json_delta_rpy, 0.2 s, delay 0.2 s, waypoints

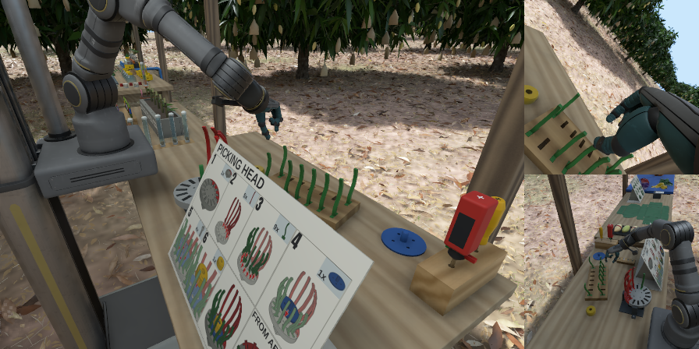R 447 -289 237, 25 10 -96, 88 38 27, 16, tips 12 19 105, 12 59 106, 6 36 62. Base. Camera 72 -899 479, 44 77 -46, 87 -49 0

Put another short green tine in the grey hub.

{"arm": {"position": {"x": 58.8, "y": 7.8, "z": -76.1}, "rotation": {"roll": 0.6, "pitch": -1.8, "yaw": -3.4}, "thumb": {"thumb_x": 0.1, "thumb_y": -0.1, "thumb_z": 0.0}, "index": {"index_x": 0.0, "index_y": -0.2, "index_z": 0.0}, "middle": {"middle_x": 0.0, "middle_y": 0.3, "middle_z": -0.3}}, "base": {"forward": -0.8, "left": 0.7, "turn_left": 0.0}}
